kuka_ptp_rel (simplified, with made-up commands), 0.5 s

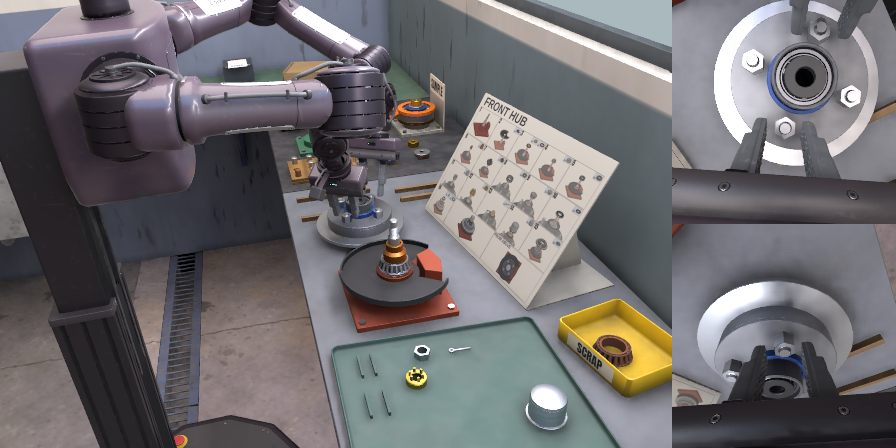R joints 88 9 -109 98 -53 -14 117, 416 103 79, 18 29 -94, -85 53 0, 32. L joints 99 35 -126 83 -54 30 18, 494 178 79, -19 -29 -94, -85 53 0, 32. Torso joints 817. Base. Camera 199 -1010 705, 15 85 -50, 98 -21 -7

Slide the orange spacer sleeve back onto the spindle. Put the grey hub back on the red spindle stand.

R: PTP_REL {A1 -1.27, A2 -0.30, A3 -0.88, A4 -1.10, A5 1.19, A6 -0.75, A7 -1.10}
R: GRIP(32.8)
L: PTP_REL {A1 -1.49, A2 -0.37, A3 -0.14, A4 -0.88, A5 0.98, A6 -0.57, A7 -0.30}
